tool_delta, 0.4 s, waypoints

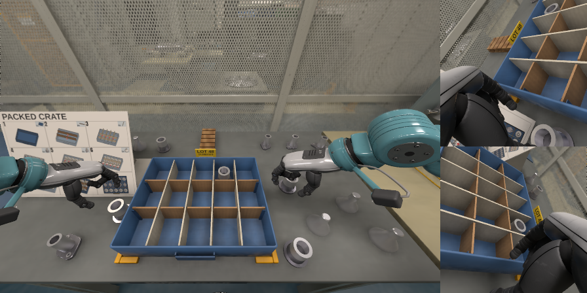R 179 333 220, -1 100 0, -84 0 54, 31, tips 15 15 124, 15 78 125, 6 43 74. L -316 356 215, 0 100 0, -50 0 -86, 36, tips 15 -12 125, 15 -82 126, 6 -44 75. Base. Head 0 41. Camera 1351, 0 66 75, 100 0 0

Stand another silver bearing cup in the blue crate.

R499504501500500500501t500500500i500500500m500500500 L497499502500500501500t500500500i500500500m500500500 B501501500
